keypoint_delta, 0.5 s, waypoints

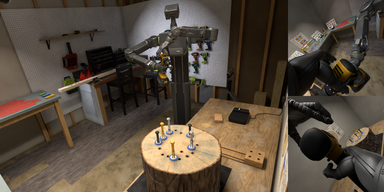R 160 346 1416, 98 0 -19, -19 10 -98, 22, tips 30 25 87, 16 83 103, 4 37 76, -8 31 72, -23 43 70. L 125 254 1407, -2 98 18, 99 0 10, 80, tips 13 8 104, 17 -84 106, 4 -86 106, -10 -86 102, -24 -88 86. Base. Camera 1566, -5 38 92, 99 12 0

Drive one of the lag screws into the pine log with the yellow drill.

R499495500497507487502503515t497541479i501491502m499499466r500503468l505492467 L577438465505500500496500499t500500500i500499500m500500500r500500500l500501501 B500500500
